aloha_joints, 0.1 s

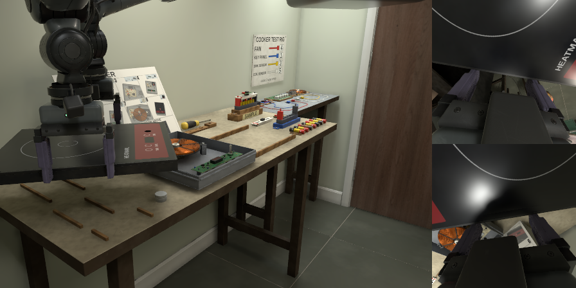R joints 76 33 -97 76 -74 -8 38, 534 -237 958, -1 -2 -100, 100 8 -1, 94. L joints 82 13 -108 75 -70 -3 67, 510 81 956, -1 3 -100, -100 -8 0, 94. Torso joints 564. Base. Camera 357 682 1195, -14 -94 -30, -99 14 2
[1.426, 0.230, -1.889, 1.306, -1.226, -0.057, 1.173, 1.00, 1.332, 0.580, -1.700, 1.322, -1.288, -0.138, 0.656, 1.00, 0.564, 0.000, 0.000, 0.000]

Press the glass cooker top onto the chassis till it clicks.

[1.427, 0.221, -1.876, 1.303, -1.209, -0.049, 1.176, 1.00, 1.332, 0.575, -1.693, 1.330, -1.273, -0.127, 0.668, 1.00, 0.586, 0.000, 0.000, 0.000]
